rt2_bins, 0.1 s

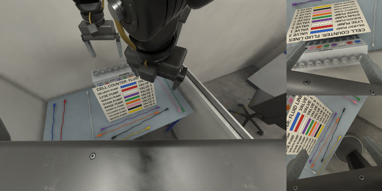R 310 -37 1392, 28 -14 -95, -44 -90 1, 110. L 500 160 1345, 0 0 -100, 0 100 0, 110. Base. Head 0 58. Camera 115 1 1611, 53 0 -85, -1 -100 0

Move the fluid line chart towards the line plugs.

0 128 128 128 128 128 128 0 128 128 128 128 128 128 0 128 128 128 128 128
